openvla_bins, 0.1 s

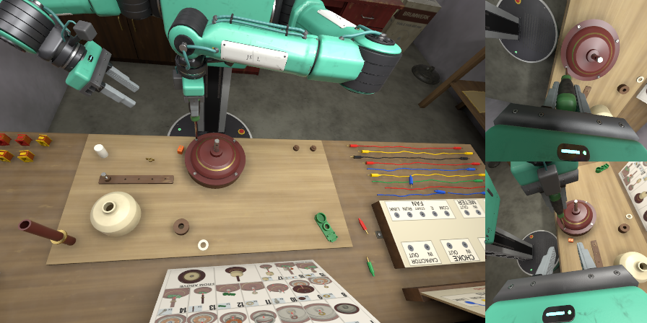R -279 -168 555, 56 38 74, 7 87 -49, 44. L -136 -153 623, -15 50 86, 17 86 -47, 29. Base. Camera 694, 15 -49 -86

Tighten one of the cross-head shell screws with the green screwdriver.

128 128 128 128 128 128 103 128 128 128 135 107 91 0 128 128 128
